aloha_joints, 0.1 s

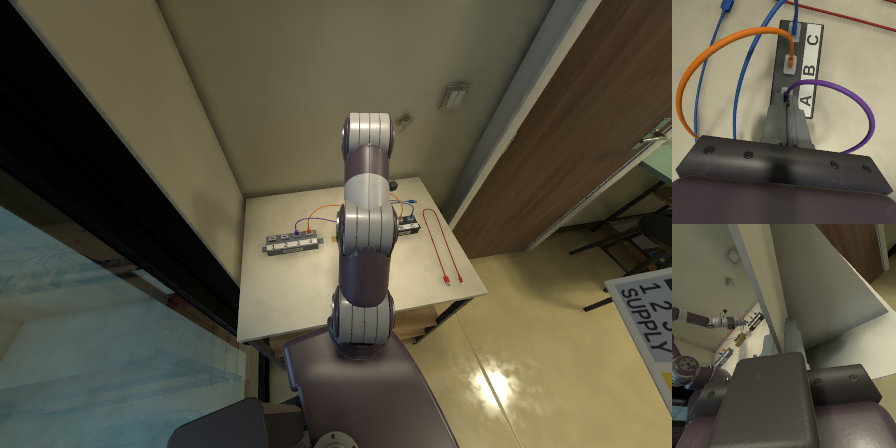R joints 41 18 29 85 -109 -92 77, 468 -265 334, 43 88 -22, 72 -48 -49, 7. L joints 68 40 10 109 77 33 28, 327 531 75, 56 -3 -83, -20 -97 -10, 5. Torso joints 718. Base. Head 70 52. Camera -32 71 747, 21 58 -79, 94 -34 0
[1.186, 0.697, 0.167, 1.906, 1.335, 0.575, 0.496, 0.05, 0.719, 0.306, 0.505, 1.484, -1.909, -1.614, 1.340, 0.08, 0.718, 0.000, 0.000, 0.000, 1.221, 0.907]

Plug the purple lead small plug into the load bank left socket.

[1.186, 0.699, 0.170, 1.905, 1.339, 0.574, 0.490, 0.00, 0.721, 0.310, 0.508, 1.484, -1.900, -1.622, 1.328, 0.00, 0.719, 0.000, 0.000, 0.000, 1.219, 0.908]
